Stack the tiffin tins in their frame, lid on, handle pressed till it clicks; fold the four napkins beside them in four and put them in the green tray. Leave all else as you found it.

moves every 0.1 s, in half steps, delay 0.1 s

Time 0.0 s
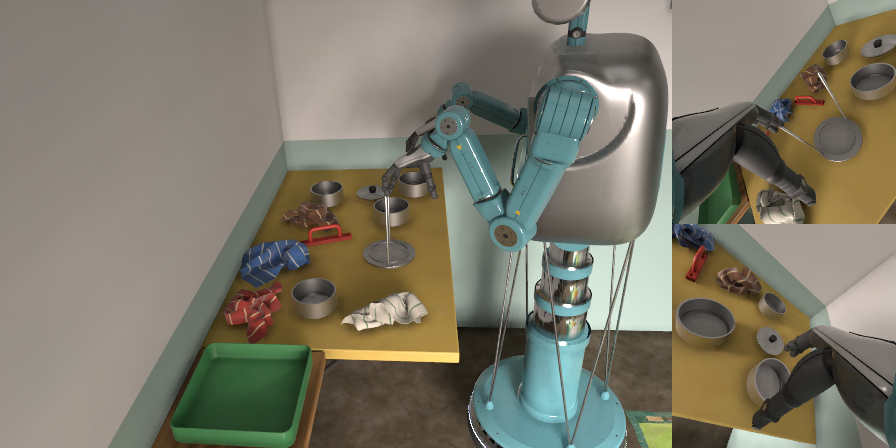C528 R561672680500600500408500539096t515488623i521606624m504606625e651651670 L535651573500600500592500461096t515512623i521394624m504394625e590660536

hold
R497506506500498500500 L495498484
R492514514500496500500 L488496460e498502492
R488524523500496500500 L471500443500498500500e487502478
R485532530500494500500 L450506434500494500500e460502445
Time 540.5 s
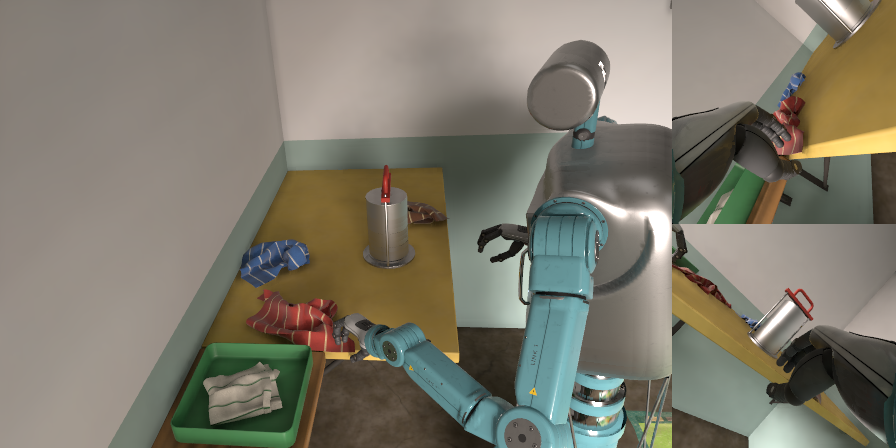C528 R588705579437574522430433525029t515525624i521569625m504569625e679651610 L490707495463587531544546423034t515478624i521429625m504428626e561677404

L496512498529512510500
L495512496531510509500t500501500
L492514495528508509500
L494514497526508508500
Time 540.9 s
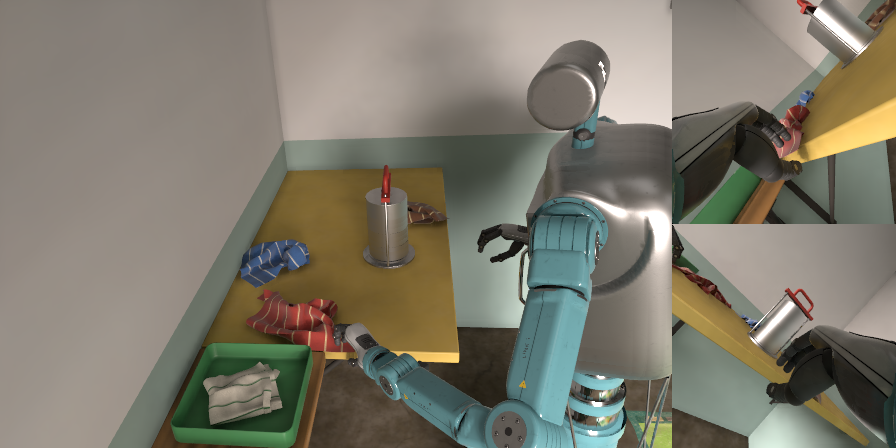C528 R588705579437574522430433525029t515525624i521569625m504569625e679651610 L489709496461575553534565432035t515478624i521428625m504428626e553667397

L496512500519506505500
L498514504514504504500
L500514507511504503500
L499514505508504502500t501497500i500503500m500502500
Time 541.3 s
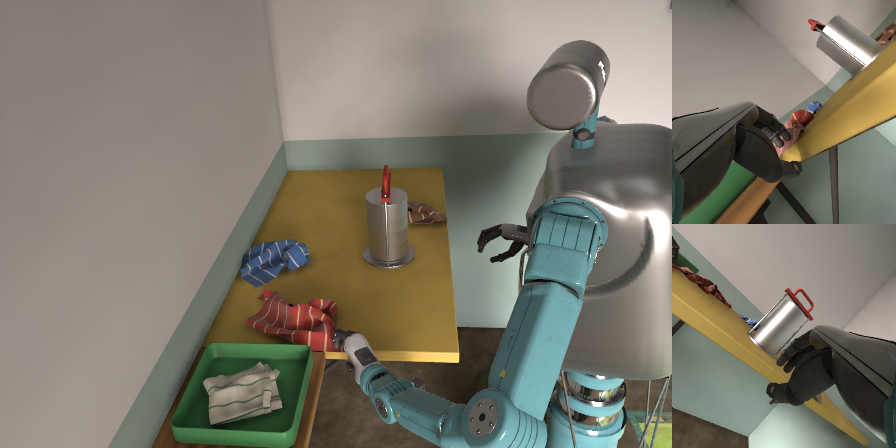C528 R588705579437574522430433525029t515525624i521569625m504569625e679651610 L488712496460565565529576442035t515478624i521428625m504428626e546664399

L498508501505502501500t501496499m500502499
L501504497t500498500i500502500m500503500
L501502495t500498500m500502500
L500500493t500494499i499505499m500503499
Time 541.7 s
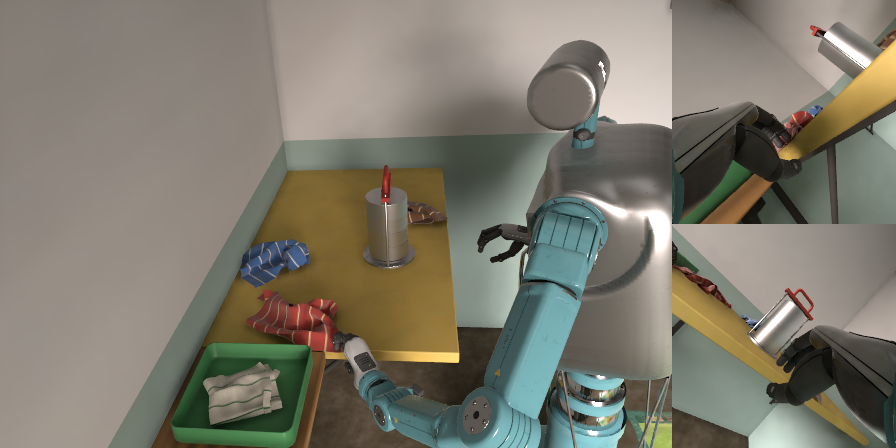C528 R588705579437574522430433525029t515525624i521569625m504569625e679651610 L487713496460561568527579445031t515475624i521429626m504429625e545665400

L498498497t500497501i500506500m500505500
L497496502t500497501m500506500
L498494504t500498501i500505500
L498494504t500495500i500506500m500506500
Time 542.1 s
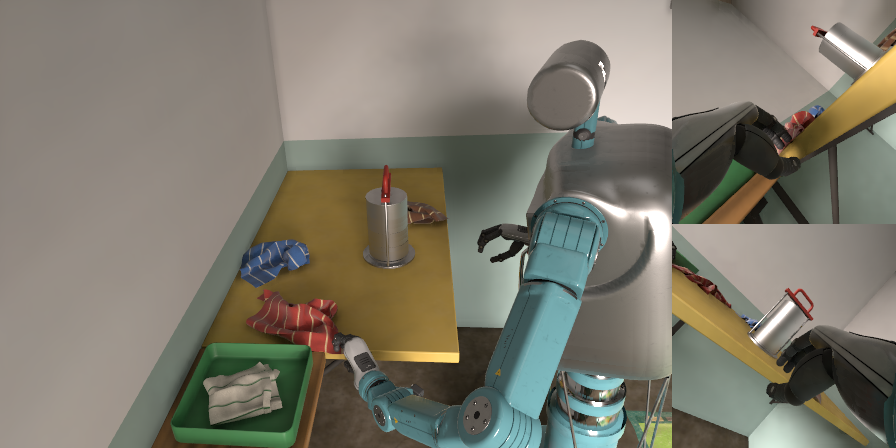C528 R588705579437574522430433525029t515525624i521569625m504569625e679651610 L487712496460561568527579445025t515472625i521432626m504433626e545664400

L498492504t500494500i500506500m500506500
L498492504t500494500i500506500m500506500
L498492504t500495500i500507500m500506500
L498492504t500494499i500507499m500506499
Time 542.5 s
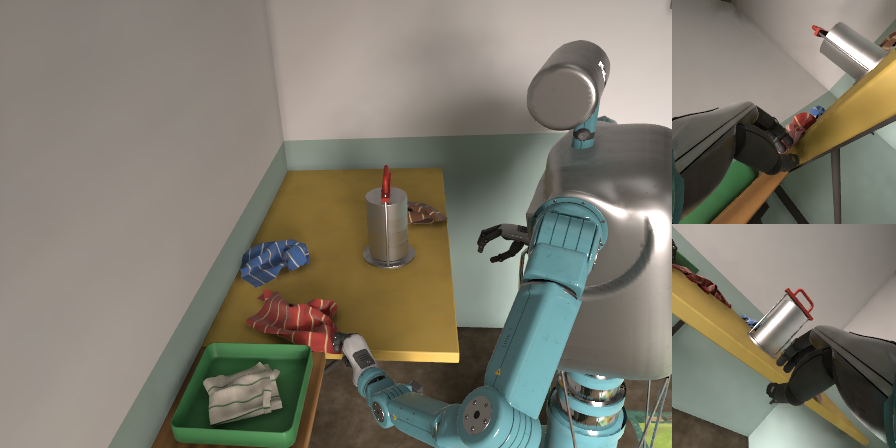C528 R588705579437574522430433525029t515525624i521569625m504569625e679651610 L487711497460562568527579444013t515467625i521439626m504440626e545664400

Lt500494499i500507499m500506499
L498498501t500495500i500507500m500506500
Lt500496500m500505500
Lt500495500i500507499m500506500
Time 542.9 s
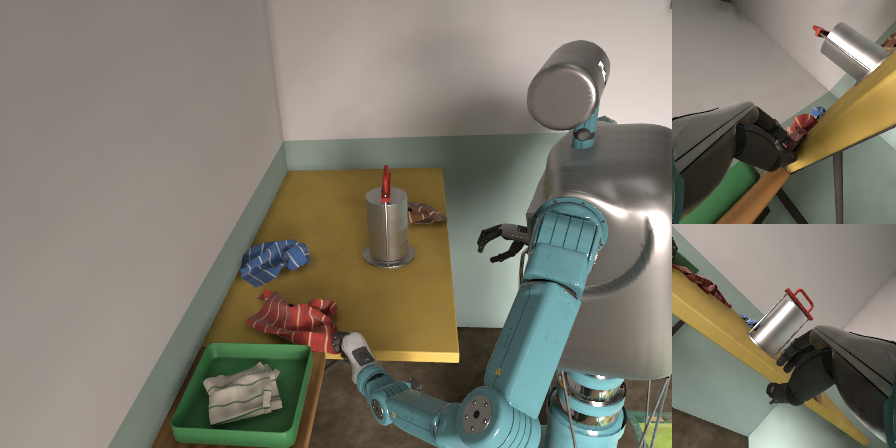C528 R588705579437574522430433525029t515525624i521569625m504569625e679651610 L486710497460562568527579445001t515462625i522445626m504446626e545664400

Lt500500499i499507498m500507499
Lt500491497i499508497m501504498
Lt500489497i499509497m501504498
Lm501503498
hold
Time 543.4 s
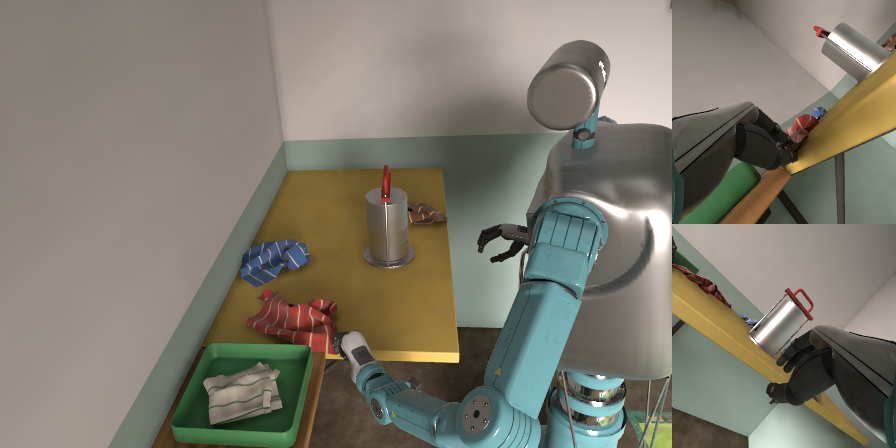C528 R588705579437574522430433525029t515525624i521569625m504569625e679651610 L486709497460561568527579445000t515461625i522448626m504449626e545664400

hold
L502498499
L503492498499498498500
L503482498499496498500
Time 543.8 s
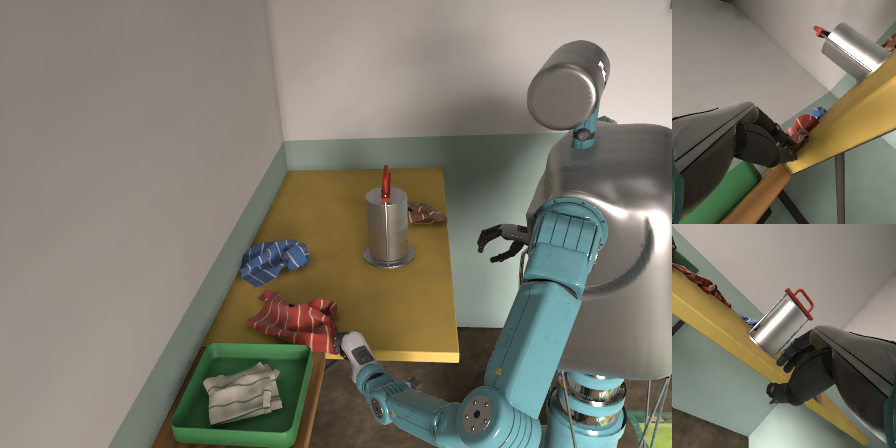C528 R588705579437574522430433525029t515525624i521569625m504569625e679651610 L486709497460562568527579445000t515460625i522448626m504450626e545663399

L505478497496496498500t501489496m500503498
L505472497496496498500t501488496i498510496
L507468500496496498500t501487495m500503498
L513456513491492493500t501486495i498511495
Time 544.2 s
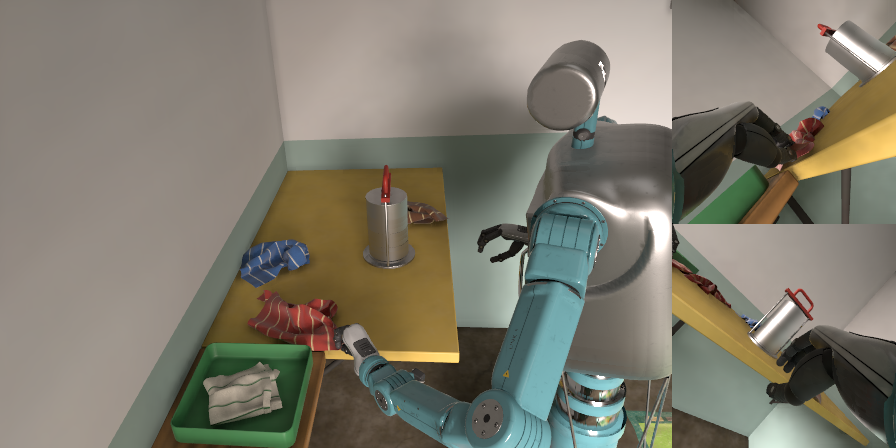C528 R588705579437574522430433525029t515525624i521569625m504569625e679651610 L487704496459564565530577444000t515460625i522448626m504451625e547662397

L523442528487492489500t502485495i498512495m500503498
L532438535483492487500
L530442536482490485500t502485495
L525448539482488485500t502484494i498513495m501504498
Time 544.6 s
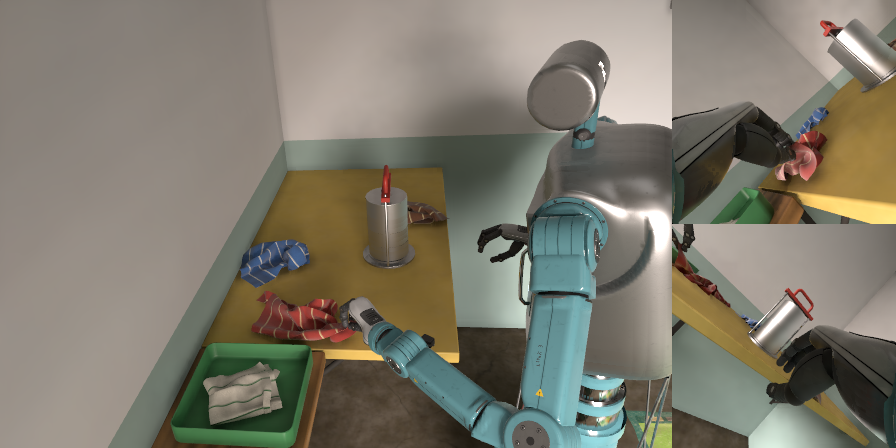C528 R588705579437574522430433525029t515525624i521569625m504569625e679651610 L493692502461573556539568438000t514459625i522448626m504451625e563676402

L525452546484488484500t503483493i498514494
L528454551485488486500
L527456554486486488500
L526458556488486488500
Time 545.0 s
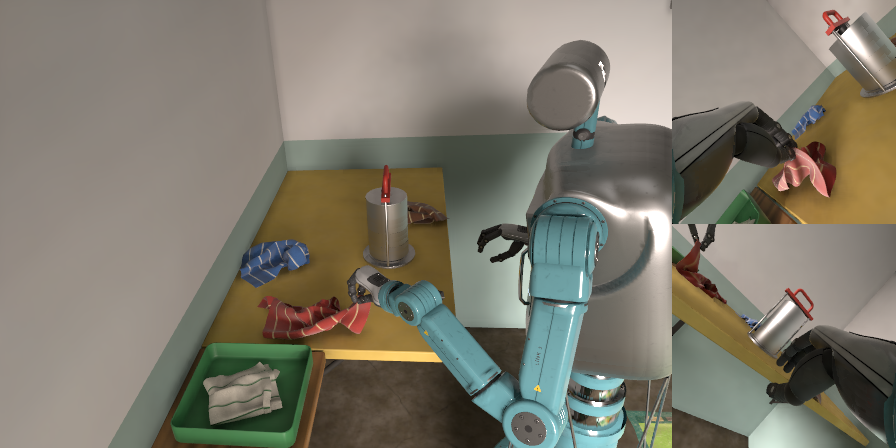C528 R588705579437574522430433525029t515525624i521569625m504569625e679651610 L499682512465583544552556435000t514458624i524449626m505451625e569690424

L528460560488488488500i496513495e461508591
L528464563489488490500e442494574
L524468560490486492500e435486564
L518474550491490493500m500504498e444482551
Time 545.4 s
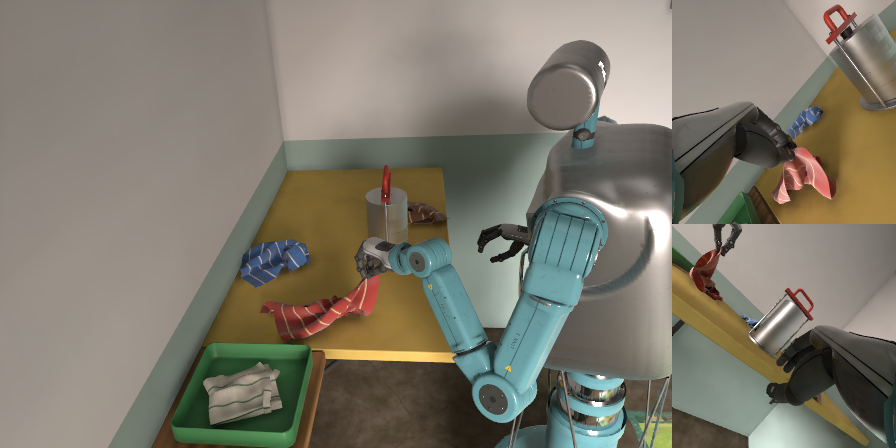C528 R588705579437574522430433525029t515525624i521569625m504569625e679651610 L505674524468589533562546437000t513458624i522450626m505452624e561692443

L511484535494492497500e458482534
L505492520e475490517
L501498506499500498500
hold
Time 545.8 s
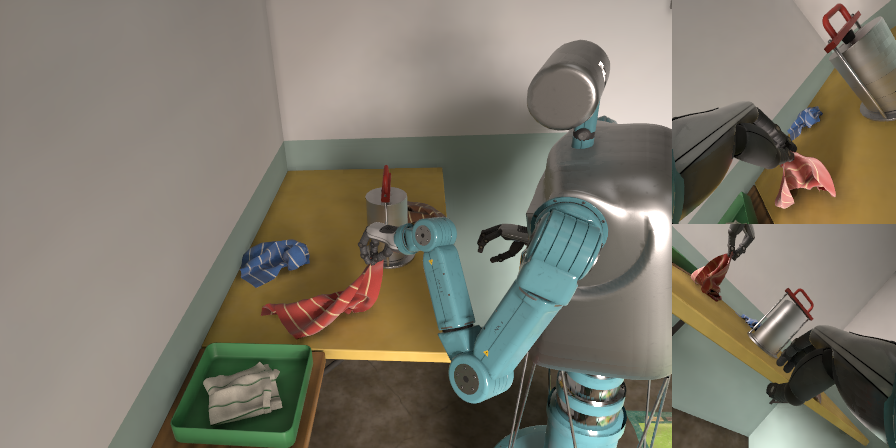C528 R588705579437574522430433525029t515525624i521569625m504569625e679651610 L507671530468590529566543439000t511458624i521452625m504451625e552689451

hold
hold
hold
hold
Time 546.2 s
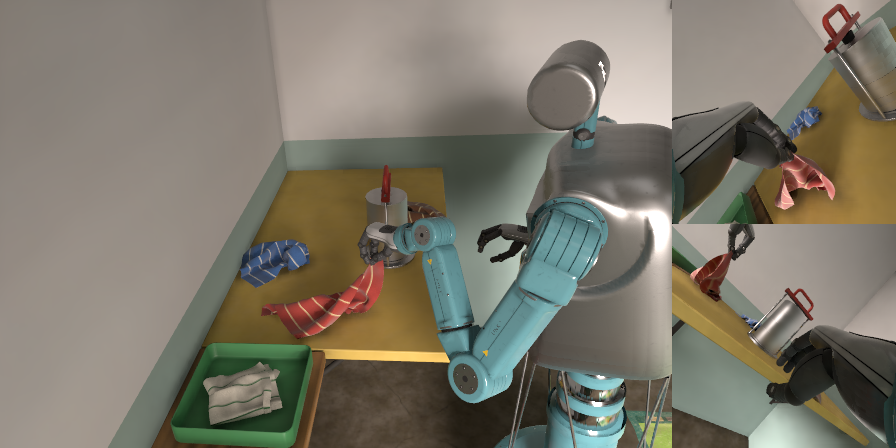C528 R587705579437574522430433525029t515525624i521569625m504569625e679651610 L507671530469591529566542438000t511458624i521453625m504450625e552689452

hold
L500498500
R500492500e506494494 L500492500e505492501
R500480500e511484491 L500480500e510482501
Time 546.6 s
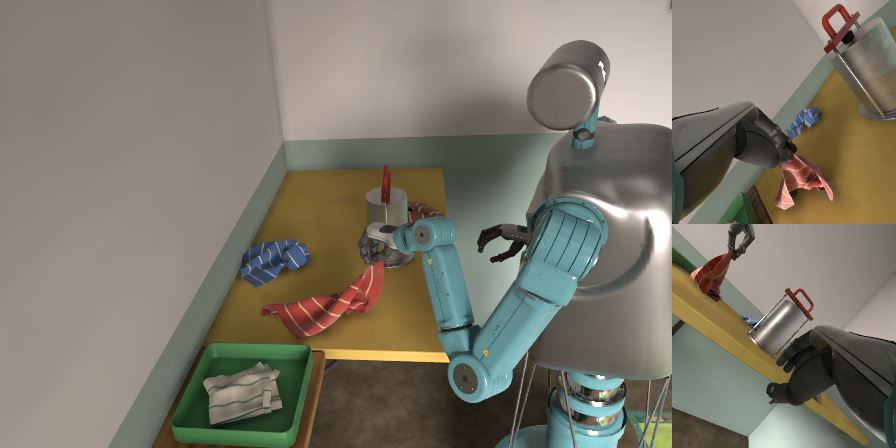C528 R587705579437574522430433525029t515525624i521569625m504569625e679651610 L507671530469591529566542438000t511458624i521453625m504450625e551689452

R502470499501500502500e513474490 L502470499e510470501
R502462499e514468489 L502462499e510462501
R500454500e514460489 L500454500501500502500e509456504
R500446500e515456494 L500446500e504452507
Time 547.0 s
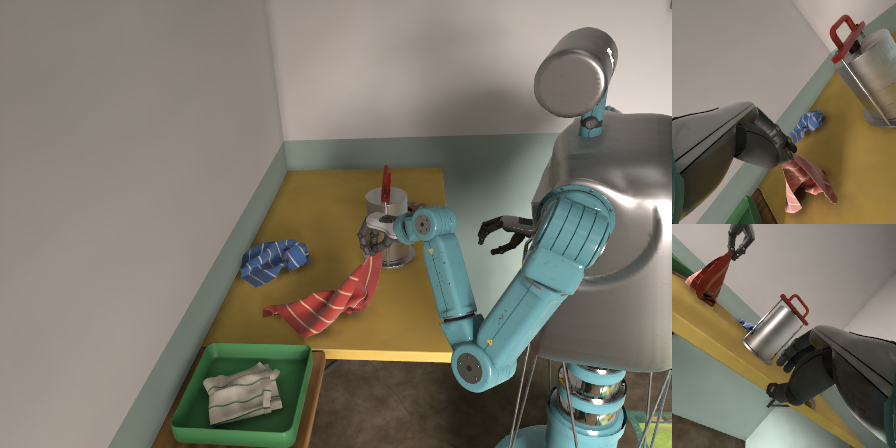C528 R588697579436574522430433524029t515525624i521569625m504569625e681646608 L507663530469590529566543438000t511458624i521453625m504450625e553683452

R500450500e512458493 L500450500e503454505
R500458500e509462492 L500456500e505456501
R500460500e509464492 L500460500e507456500
R500458500e511464491 L500458500e505456501
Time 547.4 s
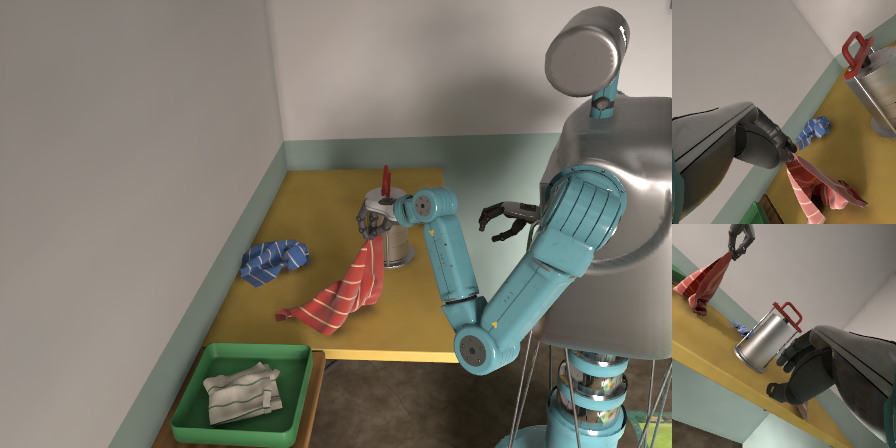C528 R588687579436574522430433524029t515525624i521569625m504569625e684637606 L507653530468590529566543438000t511458624i521453625m504450625e554673453

R499460498e511464491 L500460500e506456499
R499460498e509464492 L500460500e506456499
R500460500e509462492 L500462500e506456499
R501458502e509462492 L500460500e504456500
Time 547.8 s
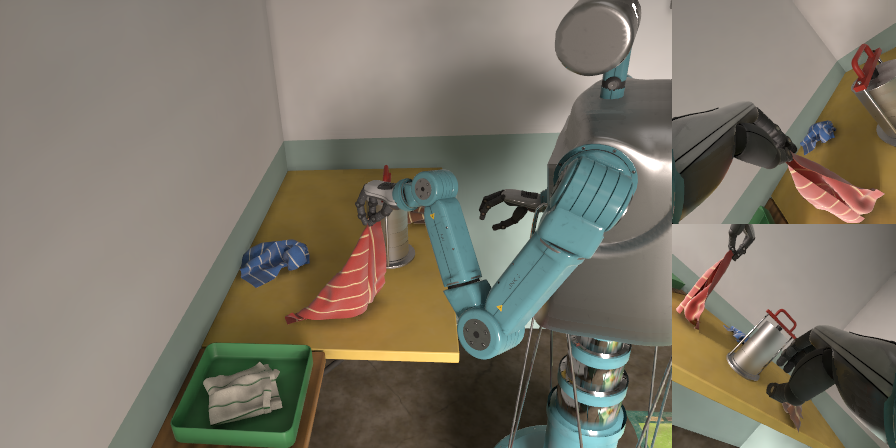C528 R587678579436574522430433524029t515525624i521569625m504569625e686629604 L507644530468590529566543439000t511458624i521453625m504450625e556663453

R500460500e509464492 L500460500e504456500
R500460500e509464492 L500460500e504456500
R500462500e508464490 L500462500e506458499
R500462500e508464490 L500462500e506458499
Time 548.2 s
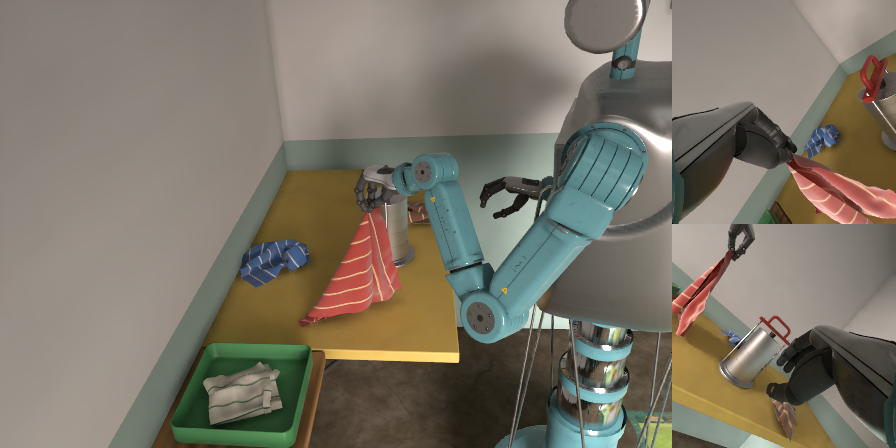C528 R588669579436574522430433524029t515525624i521569625m504569625e688621603 L507635530468590529566543438000t511458624i521453625m504450625e557654453

R500460500e508464490 L500460500e504456500
R500458500e510462489 L500458500e503456501
R500460500e510464489 L500460500e504456502
R500462500e510466489 L500462500499500498500e505458501
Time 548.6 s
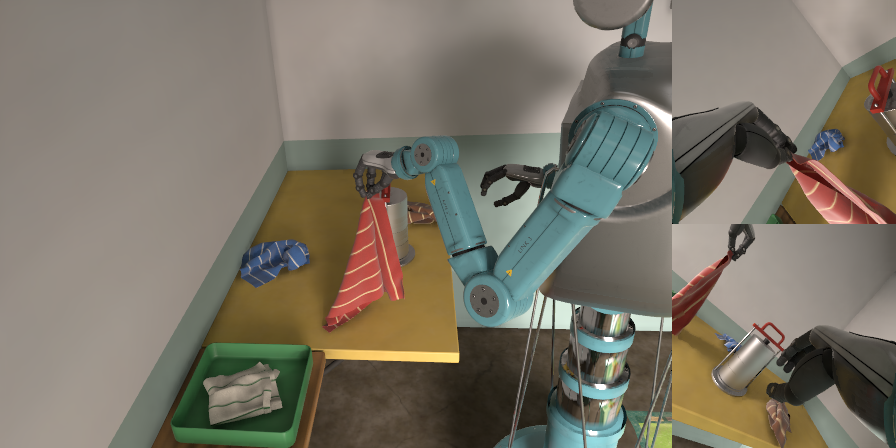C528 R588660579436574522430433524029t515525624i521569625m504569625e690613601 L507626530468590529566543438000t511458624i521453625m504450625e558645453

R500460500e512464488 L500462500e505458501
R500460500e512466486 L500462500e504458500
R500466500e512470481 L500466500e508460498
R500476500499500498500e513476478 L500476500e511466496
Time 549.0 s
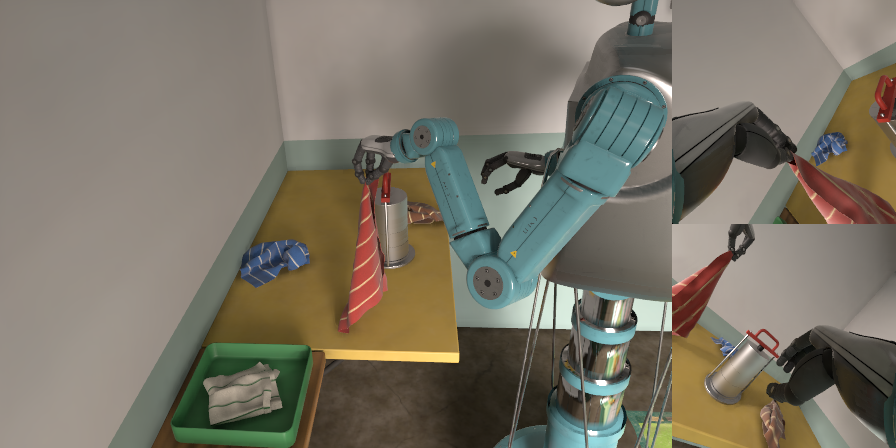C528 R587652579436574522430433524029t515525624i521569625m504569625e692606598 L507618530469591529566542438000t511458624i521453625m504450625e559636453

R500488500e513488478 L500488500e508480498
R500496500e510500485
hold
hold
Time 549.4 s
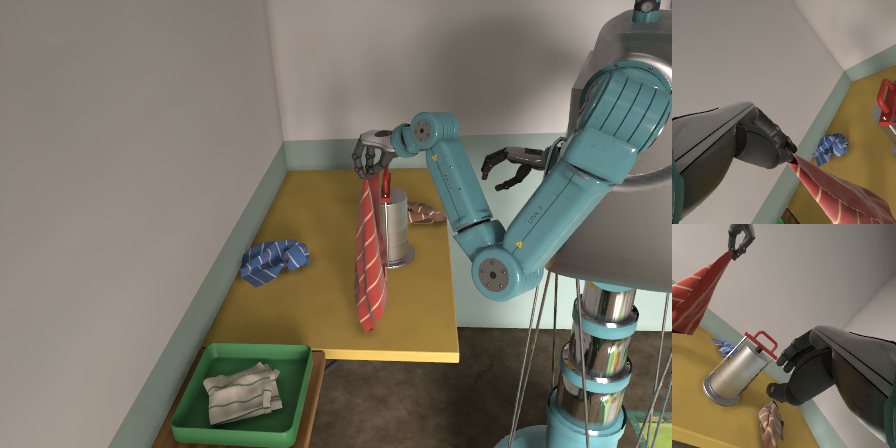C528 R588650579437575522430433525029t515525624i521569625m504569625e695603594 L507617530469591529566542438000t511458624i521453625m504450625e561631452

hold
hold
L500498500
hold
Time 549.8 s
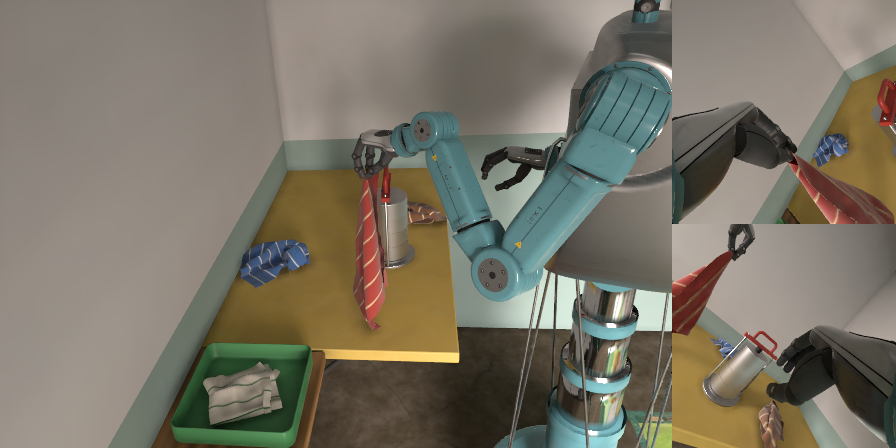C528 R588650579437574522430433525029t515525624i521569625m504569625e695603594 L507616530469591529566542438000t511458624i521453625m504450625e560631452

hold
hold
B498497506
B494491520
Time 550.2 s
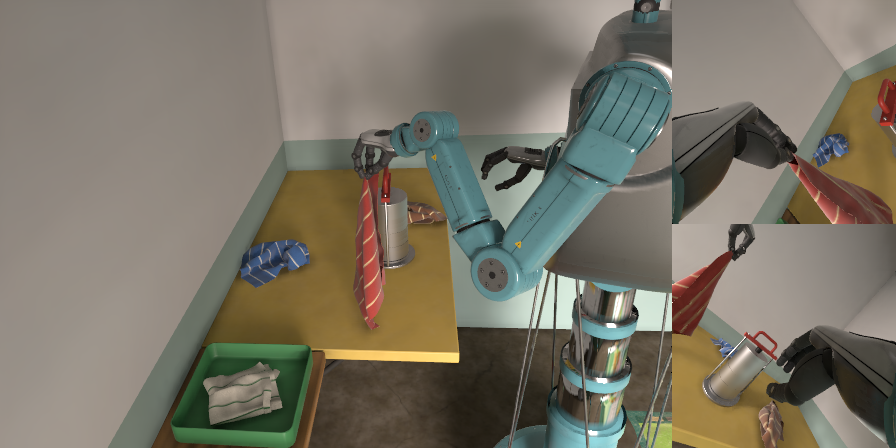C528 R587650579437575522430433525029t515525624i521569625m504569625e695603594 L507616530469591529566542438000t511458624i521453625m504450625e560631452

B490484537
B487478551
B485474560
B484473564
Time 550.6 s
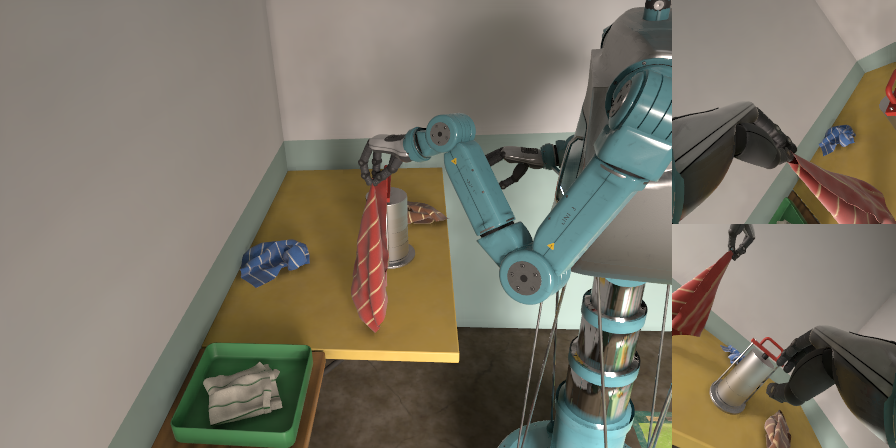C528 R585650578435574514427433515029t515525624i521569625m504569625e691603604 L511616519465591525574542447000t511458624i521453625m504450625e571631449

B484474562
B486477554
B489482542
B493489526
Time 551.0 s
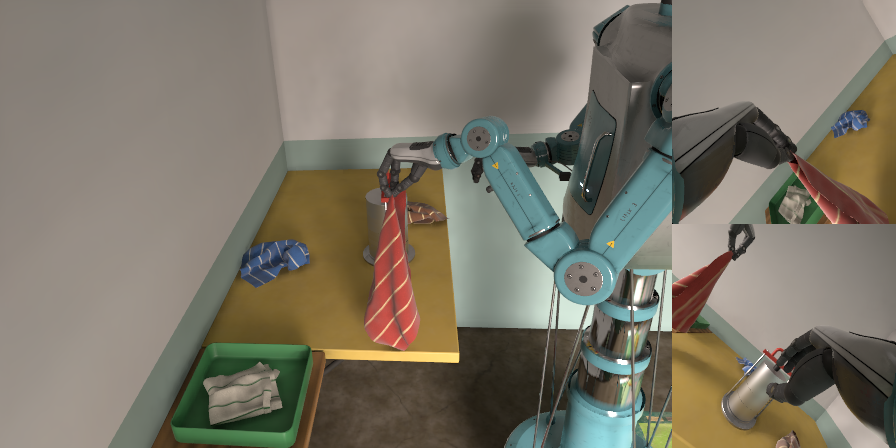C528 R581650576433574502426433502029t515525624i521569625m504569625e680603622 L519616505461590518582543461000t512457624i521453625m504450625e592631447

B498496510
hold
hold
hold
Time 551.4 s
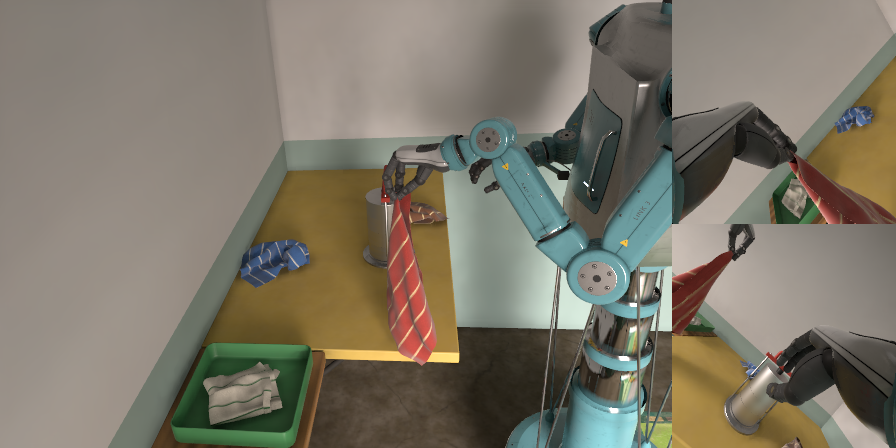C528 R580650575433575500425433500029t515525624i521569625m504569625e676603626 L520616503461591517583542464000t512457624i521453625m504450625e597631447

hold
hold
hold
hold
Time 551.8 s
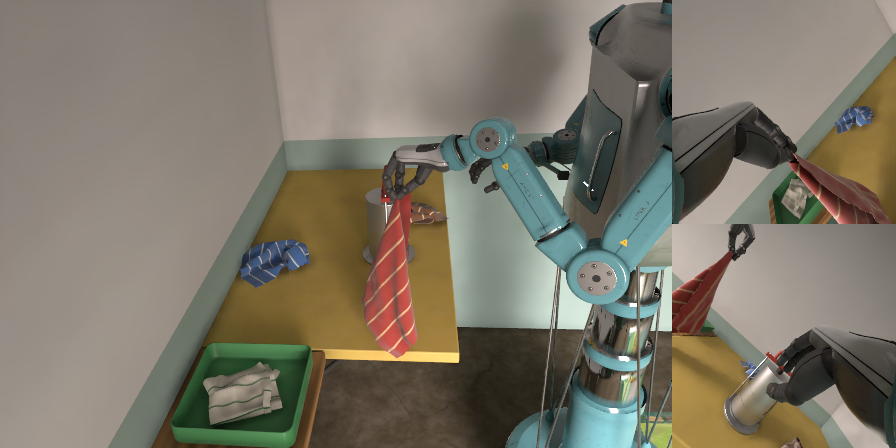C528 R580650575433574500426433500029t515525624i521569625m504569625e676603626 L520616503461591517583542464000t512457624i521453625m504450625e596631447

hold
hold
hold
hold
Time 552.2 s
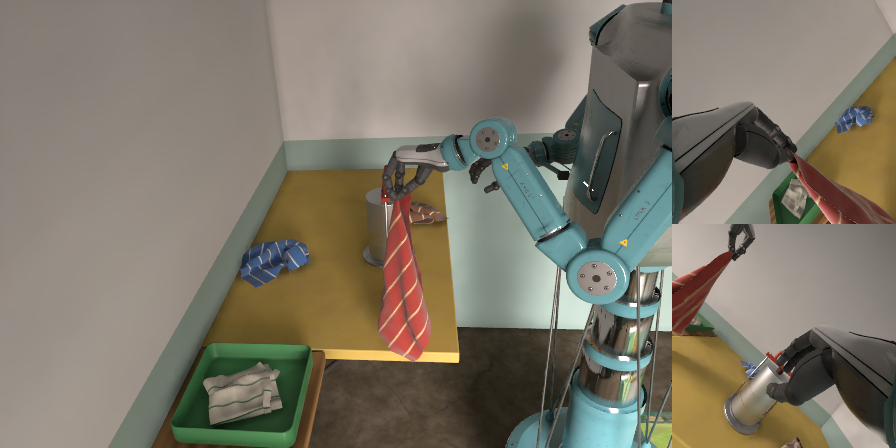C528 R580650575433574500426433500029t515525624i521569625m504569625e676603626 L520616503461591517583542464000t512457624i521453625m504450625e597631447

hold
hold
hold
hold
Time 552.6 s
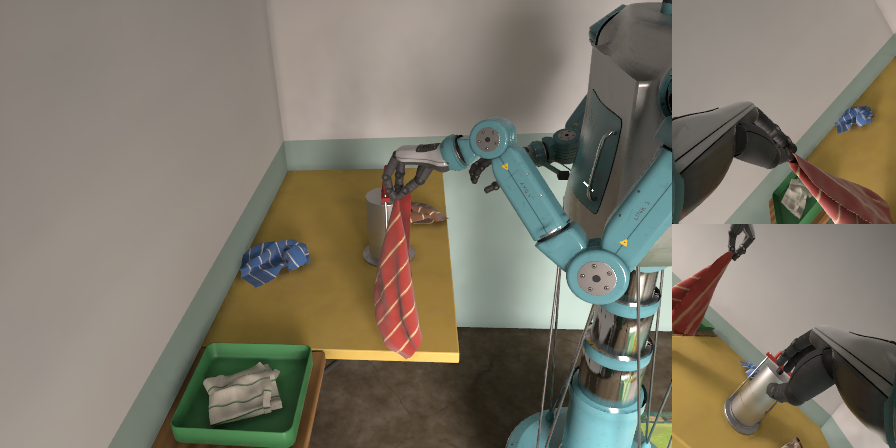C528 R580650575433574500426433500029t515525624i521569625m504569625e676603626 L520616503461591517583542464000t512457624i521453625m504450625e597631447

hold
hold
hold
hold
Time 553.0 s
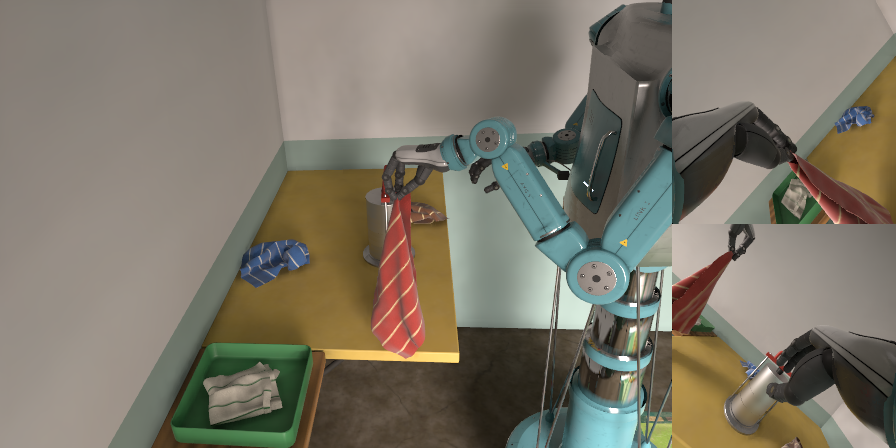C528 R580650575433574500426433500029t515525624i521569625m504569625e676603626 L520616503461591517583542464000t512457624i521453625m504450625e597631447

hold
hold
hold
hold
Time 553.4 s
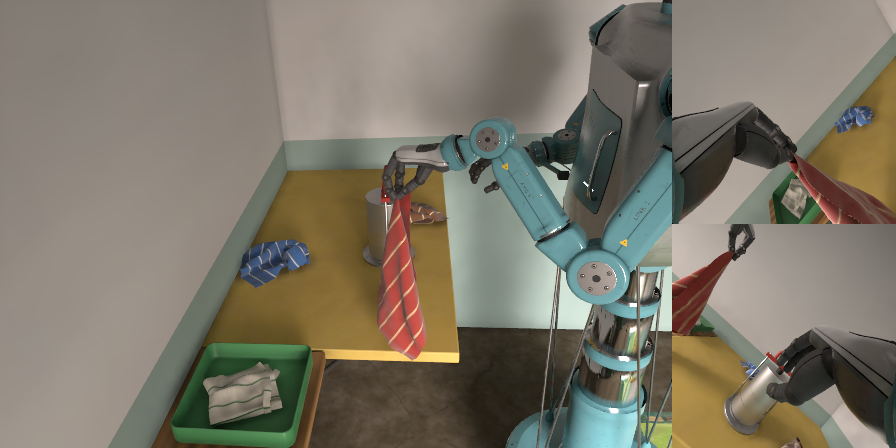C528 R580650575433574500426433500029t515525624i521569625m504569625e676603626 L520616503461591517583542464000t512457624i521453625m504450625e597631447

hold
hold
hold
hold
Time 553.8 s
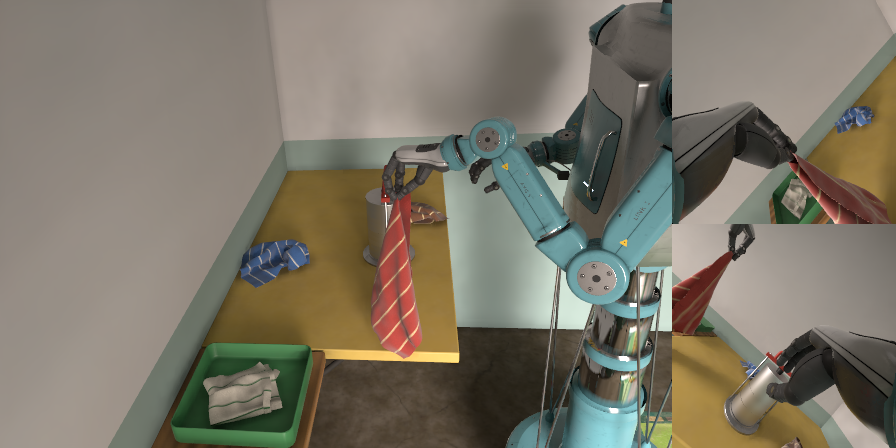C528 R580650575433574500426433500029t515525624i521569625m504569625e676603626 L520616503461591517583542464000t512457624i521453625m504450625e597631447

hold
hold
hold
hold
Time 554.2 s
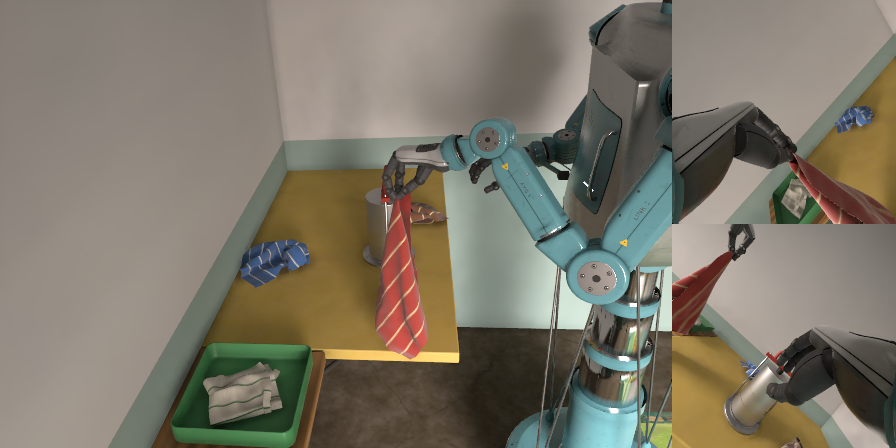C528 R580650575433574500426433500029t515525624i521569625m504569625e676603626 L520616503461591517583542464000t512457624i521453625m504450625e597631447

hold
hold
hold
hold
